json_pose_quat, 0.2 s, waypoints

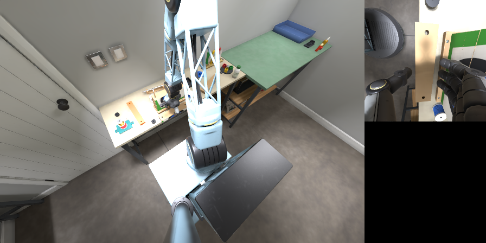R 498 -104 74, 14 0 -99, 99 -4 14, 64, tips 0 -45 176, 30 43 178, 0 43 178, -30 43 178. Base. Camera -6 164 864, 40 -29 -87, -59 -81 0
{"arm": {"position": [0.498, -0.104, 0.074], "rotation": [0.051, 0.719, 0.691, 0.051], "gripper": 0.064, "thumb": [0.000, -0.045, 0.176], "index": [0.030, 0.043, 0.178], "middle": [0.000, 0.043, 0.178], "ring": [-0.030, 0.043, 0.178]}, "base": [0.000, 0.000, 0.000]}

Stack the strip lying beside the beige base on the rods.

{"arm": {"position": [0.499, -0.116, 0.064], "thumb": [0.000, -0.045, 0.177], "index": [0.030, 0.042, 0.178], "middle": [0.000, 0.042, 0.178], "ring": [-0.030, 0.042, 0.178]}}
